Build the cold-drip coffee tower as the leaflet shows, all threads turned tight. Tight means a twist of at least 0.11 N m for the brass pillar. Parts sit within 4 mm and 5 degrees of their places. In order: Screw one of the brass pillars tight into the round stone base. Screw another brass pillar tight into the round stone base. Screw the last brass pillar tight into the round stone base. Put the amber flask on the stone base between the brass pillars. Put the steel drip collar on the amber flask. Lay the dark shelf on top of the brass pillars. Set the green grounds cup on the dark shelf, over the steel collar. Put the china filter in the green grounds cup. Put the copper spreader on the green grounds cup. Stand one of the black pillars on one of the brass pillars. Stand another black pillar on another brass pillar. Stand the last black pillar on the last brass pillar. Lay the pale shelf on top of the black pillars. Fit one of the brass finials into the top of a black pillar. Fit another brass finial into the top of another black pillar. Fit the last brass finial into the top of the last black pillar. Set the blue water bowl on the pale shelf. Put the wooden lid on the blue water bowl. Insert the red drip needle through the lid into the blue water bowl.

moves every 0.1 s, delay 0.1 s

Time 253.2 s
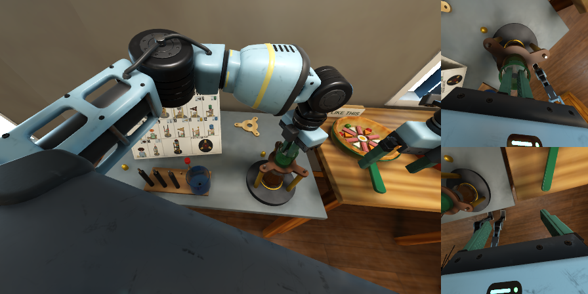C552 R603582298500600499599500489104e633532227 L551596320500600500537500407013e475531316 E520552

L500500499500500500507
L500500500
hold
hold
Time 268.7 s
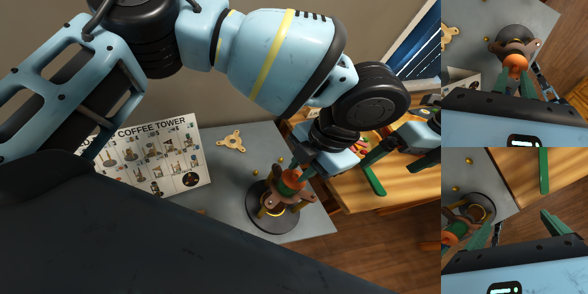C552 R603582297500600499599500489104e633531227 L542580296501600501534501406026e470512313 E520552

L448502514500502500500e451496517
L443508516500502500512e445498516
L439516516500503501500e443504514
L439515516500503501500e441506510
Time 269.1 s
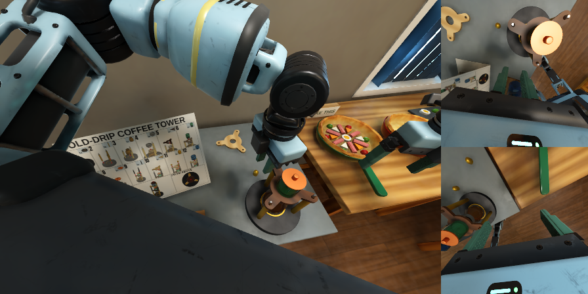C552 R603582297500600499599500489104e633532227 L520584302501600501531501405038e446512319 E520552

L440515515499502501500e440509506
L443513515500502500500e441510501
L453510512500502500500e452508497
L467508508
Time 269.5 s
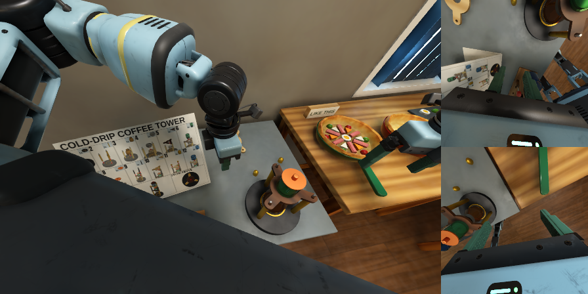C552 R603582297500600499599500489104e633532227 L496590308501600501528500404038e422516320 E520552

L484504505500501501500
hold
hold
hold
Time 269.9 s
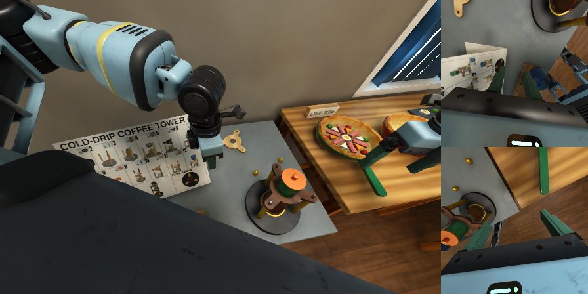C552 R603582297500600499599500489104e633532227 L491591309501600501527501404038e417517320 E520552

hold
B498497502
B496492505
B493487509
B490482512
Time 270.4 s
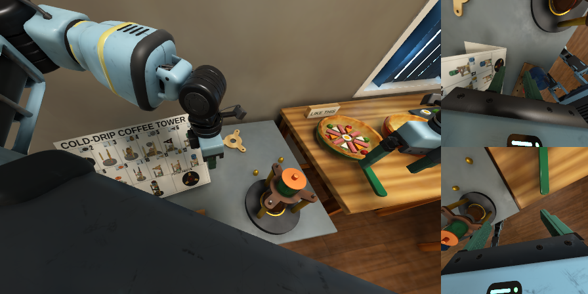C552 R603582297500600499599499489104e634532226 L491591309501600501527500404038e418517318 E520552

B488478515
B486474518
B484470521
B482467522
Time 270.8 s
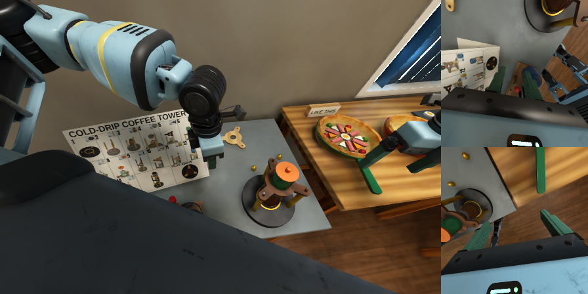C552 R603582297500600499599499489104e633532226 L491591309501600501527501404038e418517319 E520552

B481465524
B481464525
B481463525
B481463525
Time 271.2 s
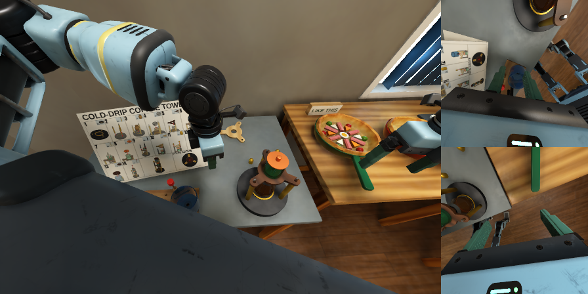C552 R603582297500600499599500489104e633532227 L491591309501600501527501404038e417517320 E520552

B482465524
B482467523
B483469521
B485472519
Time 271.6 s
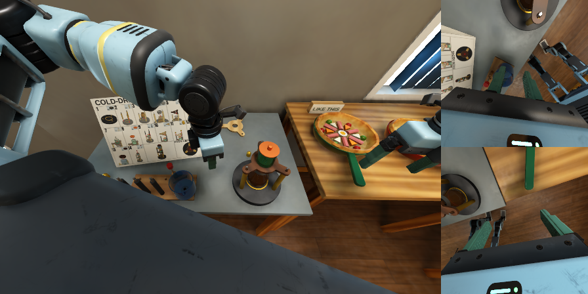C552 R603582297500600499599500489104e633532227 L491591309501600501527501404038e417517320 E520552

B488476516
B490480513
B492485510
B495491507
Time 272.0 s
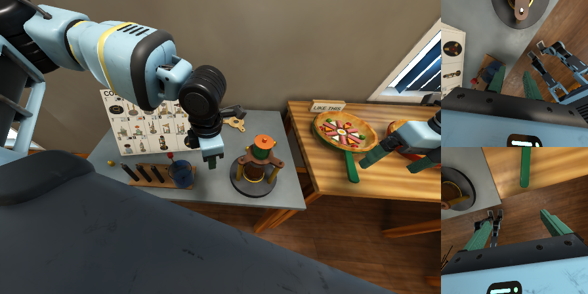C552 R603582297500600499599500489104e633532227 L491591309500600501527501404038e417517319 E520552

B497496503
hold
hold
hold
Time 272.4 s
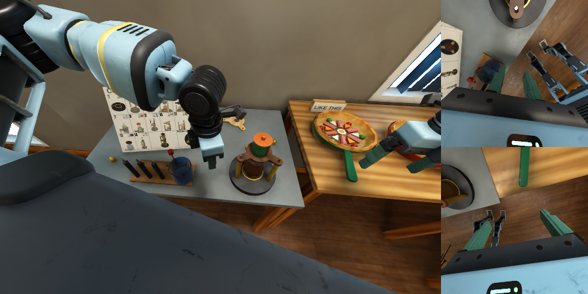C552 R603582297500600499599500489104e633532227 L491591309501600501527501404038e417517320 E520552

hold
L488502503
L473504507500501500500
L457507510500502500500
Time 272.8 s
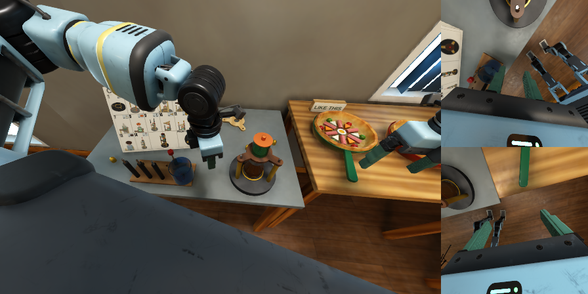C552 R603582297500600499599500489104e633532227 L488591310500600501527501404038e411518318 E520552

L446509512500502500500e445514480
L443509513500502500500e442514473
L443509514500503500500
L443509514500503501500
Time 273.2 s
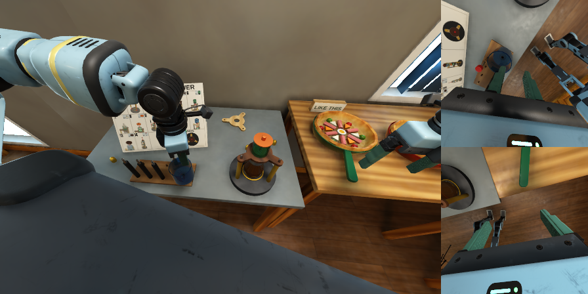C552 R603582297500600499599500489104e633532227 L462596316501600501523501403038e386525307 E520552

L443510514500502501500
L447513513500502501500
L455517511
L473521507500501501500
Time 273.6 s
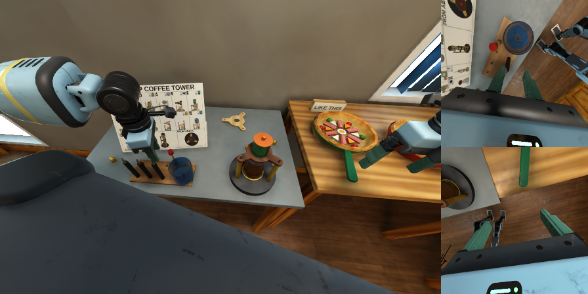C552 R603582297500600499599500489104e633532227 L441600321501600501520500402038e369536291 E520552

L490523503
L499515501
L500505501500500500500
hold
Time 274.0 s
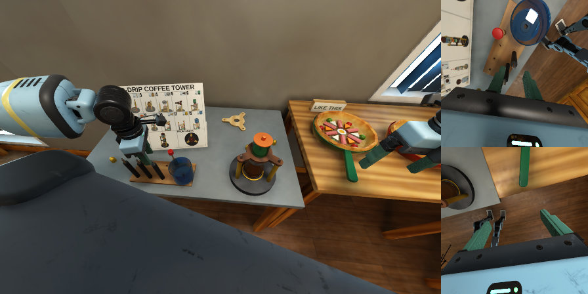C552 R603582297500600499599500489104e633532227 L436608322500600500520500402038e367539290 E520552

L500499500
hold
hold
hold
hold
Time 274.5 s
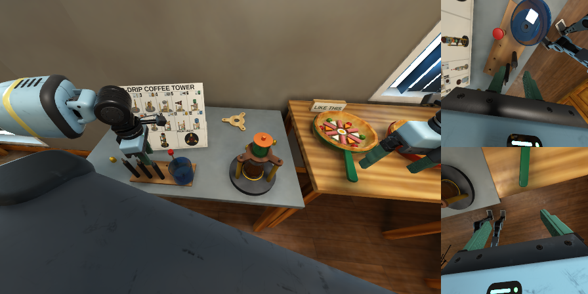C552 R603582297500600499599500489104e633532227 L436608322500600500520500402038e367539290 E520552

L501500501
hold
L500500500
hold
L499506500
L499518500
